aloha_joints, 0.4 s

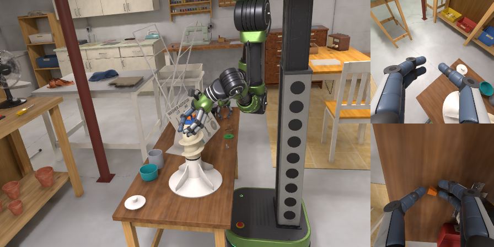R joints 45 2 69 -33 -95 -54, 272 -494 21, 0 0 -100, 98 22 0, 25, tips 0 -22 145, 12 20 147, -12 20 147. L joints 75 -10 139 57 -99 66, 317 550 422, 52 57 -64, 71 -70 -4, 24, tips 0 21 146, 12 -20 146, -12 -19 146. Torso joints 678. Base. Camera 90 1436 852, 22 -89 -41, -98 -20 -10
[1.305, -0.181, 2.424, 1.000, -1.725, 1.152, 0.19, 0.000, 0.021, 0.146, 0.012, -0.020, 0.146, -0.012, -0.019, 0.146, 0.779, 0.041, 1.212, -0.575, -1.661, -0.934, 0.20, 0.000, -0.022, 0.145, 0.012, 0.020, 0.147, -0.012, 0.020, 0.147, 0.678, 0.000, 0.000, 0.000]

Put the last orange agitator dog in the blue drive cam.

[1.305, -0.181, 2.424, 1.000, -1.725, 1.152, 0.19, 0.000, 0.021, 0.146, 0.012, -0.021, 0.146, -0.012, -0.019, 0.146, 0.779, 0.041, 1.212, -0.575, -1.662, -0.935, 0.13, 0.000, -0.015, 0.146, 0.012, 0.020, 0.146, -0.012, 0.015, 0.148, 0.678, 0.000, 0.000, 0.000]
